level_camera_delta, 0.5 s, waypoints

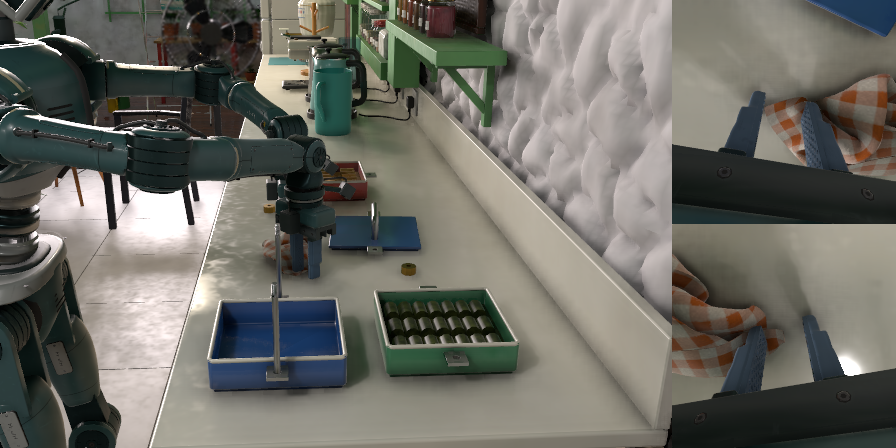R -54 518 1205, 0 100 0, 68 0 -74, 34. L -91 517 1370, 0 100 -1, 11 -1 -99, 34. Base. Camera 534, 0 34 94, 100 0 0

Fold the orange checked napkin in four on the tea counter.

R500505500500500500500 L500506500501500500500
